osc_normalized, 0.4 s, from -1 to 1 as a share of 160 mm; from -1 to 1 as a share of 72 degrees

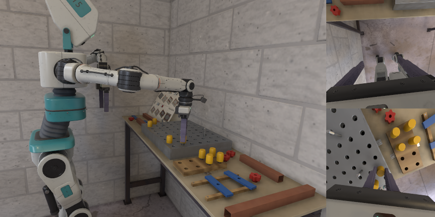R 530 -434 88, 0 0 -100, -64 -77 0, 29. L 269 100 157, 0 0 -100, 0 -100 0, 128. Base. Camera -25 -1230 424, 47 86 -19, 88 -47 3

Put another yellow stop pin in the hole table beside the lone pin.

[0.000, 0.000, -0.057, 0.000, 0.000, 0.000, 0.99, 0.000, 0.000, 0.000, 0.000, 0.000, 0.000, -1.00, 0.000, 0.000, 0.000]
